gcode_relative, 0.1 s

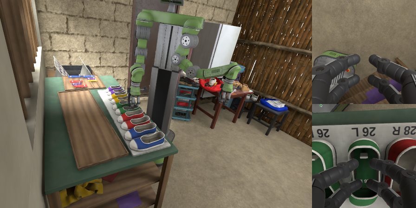R 519 -26 848, 3 -3 -100, 65 76 -1, 15, tips 19 -15 146, 18 16 145, -18 11 146, -18 -11 146. L 200 564 930, 0 0 -100, 96 27 0, 12, tips 18 15 147, 18 -14 147, -18 -14 147, -18 14 147. Base. Camera 1498 451 1420, -86 -27 -44, -36 92 13

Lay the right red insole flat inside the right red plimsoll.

T1 G91 G1 X0.1 Y0.7 Z1.3 A0.0 B0.0 C0.0 S15.9
T1 M100 (middle) 0.0 1.5 0.5
T1 M100 (ring) 0.0 -1.5 0.5
T2 G91 G1 X0.0 Y0.0 Z0.0 A0.0 B0.0 C0.0 S12.8
